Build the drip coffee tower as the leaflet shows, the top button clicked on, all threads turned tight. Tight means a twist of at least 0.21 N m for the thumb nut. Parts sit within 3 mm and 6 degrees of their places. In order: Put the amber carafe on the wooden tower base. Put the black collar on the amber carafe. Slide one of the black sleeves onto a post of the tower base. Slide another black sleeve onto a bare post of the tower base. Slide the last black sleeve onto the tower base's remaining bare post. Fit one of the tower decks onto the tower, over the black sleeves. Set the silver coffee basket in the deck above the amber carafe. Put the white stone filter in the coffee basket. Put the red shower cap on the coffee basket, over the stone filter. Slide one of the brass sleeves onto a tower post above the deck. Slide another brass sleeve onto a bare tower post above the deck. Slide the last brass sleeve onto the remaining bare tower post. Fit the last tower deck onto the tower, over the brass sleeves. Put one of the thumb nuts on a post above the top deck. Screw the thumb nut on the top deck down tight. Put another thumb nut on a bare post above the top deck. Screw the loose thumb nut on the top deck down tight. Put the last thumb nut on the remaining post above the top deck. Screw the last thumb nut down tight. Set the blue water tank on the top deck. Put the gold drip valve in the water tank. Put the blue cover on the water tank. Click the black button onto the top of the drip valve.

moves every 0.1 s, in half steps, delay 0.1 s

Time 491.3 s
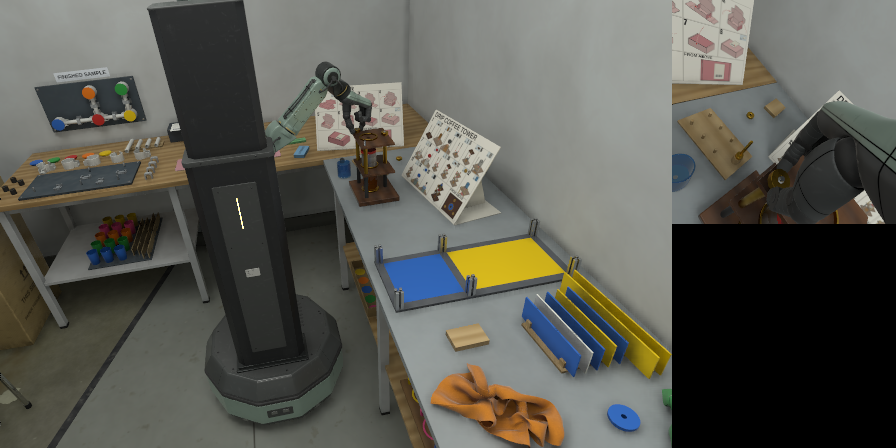C532 R509650663500600500586500551008t518536648i521576650m508552581r487549572e422644617

R500500500499534499500i504478492m500500496r500501497
R500500500500532500500t504524492m500500497r500501497
R500500500500530500500
R500500500500530500500m500501498r500501498
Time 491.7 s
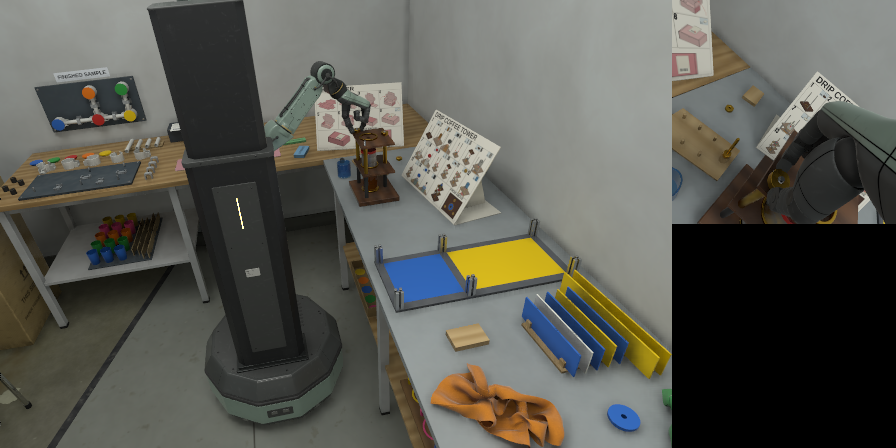C532 R510650663500600500596500529008t518536648i522575650m508552577r486550568e421645618

R500500500500528500500
R500500500500526500500
R500500500500524500500
R500500500500518500500
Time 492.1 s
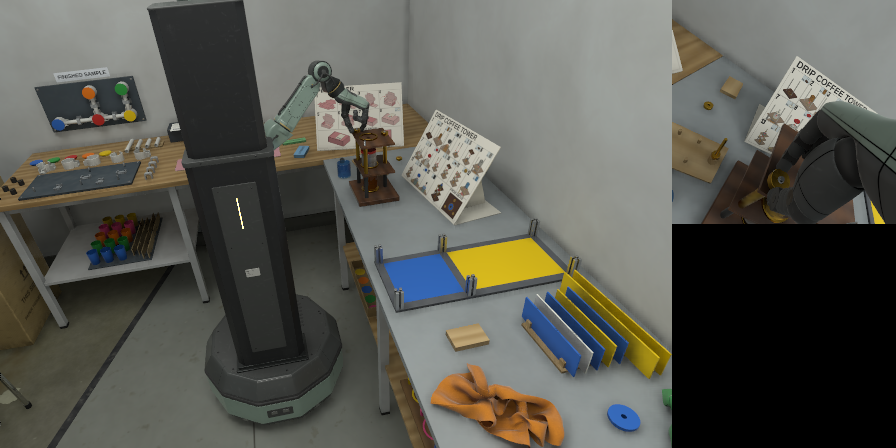C532 R509650663500600501600500509009t518536648i522575650m508553576r486551567e421644620

R500500500499514499500
R500500500497510500500
hold
Rt507524492m500501500r500501500
